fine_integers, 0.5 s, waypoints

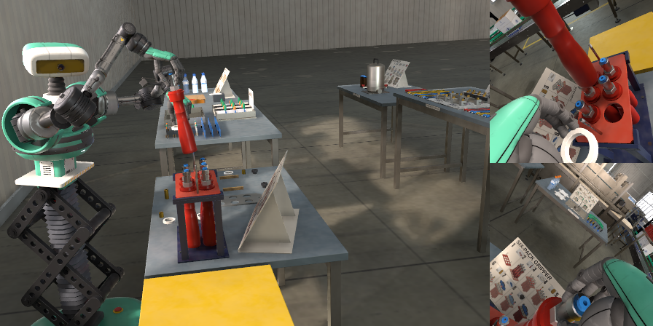R 499 -63 599, 18 4 -98, 94 28 19, 20, tips 14 31 124, 22 65 125, 4 66 125, -12 61 122, -27 63 109. L 465 84 414, 0 0 -100, -73 69 0, 44, tips 16 -17 124, 24 -77 126, 6 -76 125, -10 -43 56, -22 -42 51. Base. Camera 1000 -1754 799, -15 95 -28, 99 14 -5
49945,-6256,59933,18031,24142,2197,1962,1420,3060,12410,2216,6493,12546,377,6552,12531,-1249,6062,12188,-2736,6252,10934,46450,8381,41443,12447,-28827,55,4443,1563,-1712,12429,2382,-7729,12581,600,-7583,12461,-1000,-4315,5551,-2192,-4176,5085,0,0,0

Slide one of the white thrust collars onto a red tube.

45668,-4789,57239,18009,23813,2657,521,1732,5213,11633,1988,4908,11923,432,5860,12274,-1251,6123,12189,-2708,6339,10936,41295,17487,42479,17762,-25833,-60,3003,1567,-3310,12134,2259,-6982,12426,580,-6771,12277,-1032,-4260,5566,-2124,-4080,5159,2,21,0
